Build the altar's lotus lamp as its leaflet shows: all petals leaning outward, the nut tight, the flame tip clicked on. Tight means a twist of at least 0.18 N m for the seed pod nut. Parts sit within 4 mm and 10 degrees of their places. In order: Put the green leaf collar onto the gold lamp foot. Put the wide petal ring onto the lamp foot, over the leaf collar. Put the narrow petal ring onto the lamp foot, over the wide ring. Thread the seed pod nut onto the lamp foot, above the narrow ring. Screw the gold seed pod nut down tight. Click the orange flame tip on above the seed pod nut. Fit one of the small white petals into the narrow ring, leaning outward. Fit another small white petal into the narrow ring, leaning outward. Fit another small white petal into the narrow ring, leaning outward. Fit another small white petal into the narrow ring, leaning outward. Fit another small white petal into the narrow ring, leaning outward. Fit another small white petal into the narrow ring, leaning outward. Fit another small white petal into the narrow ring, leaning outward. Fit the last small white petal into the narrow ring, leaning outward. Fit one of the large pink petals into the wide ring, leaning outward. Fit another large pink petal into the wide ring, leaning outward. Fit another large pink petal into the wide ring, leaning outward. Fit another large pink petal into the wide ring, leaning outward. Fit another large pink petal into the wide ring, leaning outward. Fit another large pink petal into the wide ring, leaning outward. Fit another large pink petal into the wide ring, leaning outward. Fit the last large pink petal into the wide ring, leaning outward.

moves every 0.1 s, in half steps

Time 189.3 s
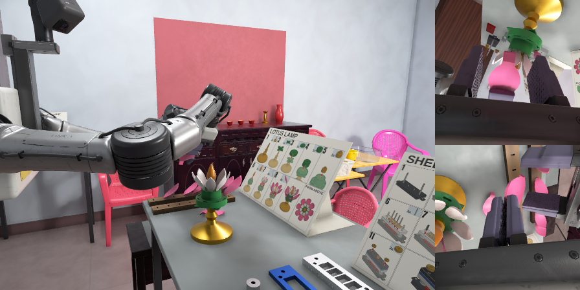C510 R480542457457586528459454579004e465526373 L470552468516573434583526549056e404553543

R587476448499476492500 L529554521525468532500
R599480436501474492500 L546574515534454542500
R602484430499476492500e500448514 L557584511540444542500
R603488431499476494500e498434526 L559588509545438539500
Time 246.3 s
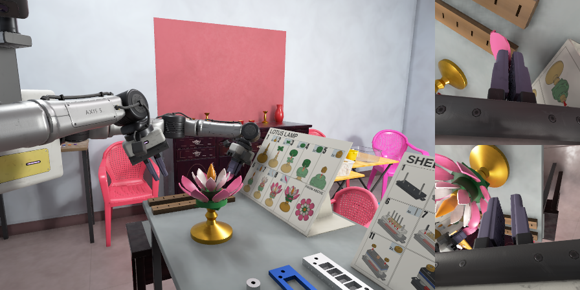C510 R462549414536593512414538466012e408513339 L512576515457588478574548547004e452532541

R433468393497500504500 L486452391508464499500
R446474417495500503500 L487450387508462501500
R462484444 L487450387508462501500e510484487
R482492473499500504500 L487450387508462501500e515478482
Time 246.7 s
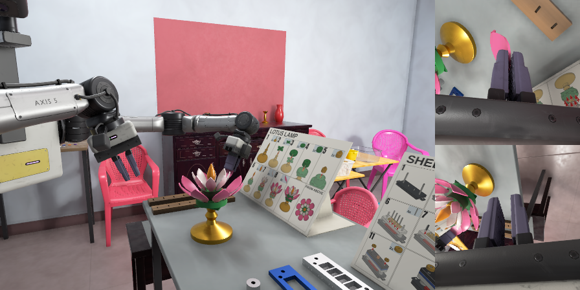C510 R451544398534593510413536466012e396511323 L509565491464589473558544569004e453529540

R495498491 L487450387508462501500e518480474
L486452389508462501500
L488456391506464501500
L486476405504472503500
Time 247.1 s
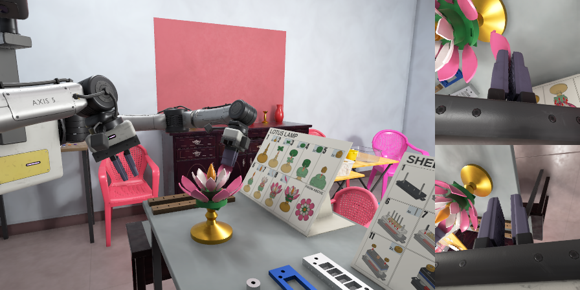C510 R451544397533594510413535466012e396511322 L506555467471591470537540584004e457525534

L483494425502482502500
R500500500 L485508451500490500500
L490512474
L496508489
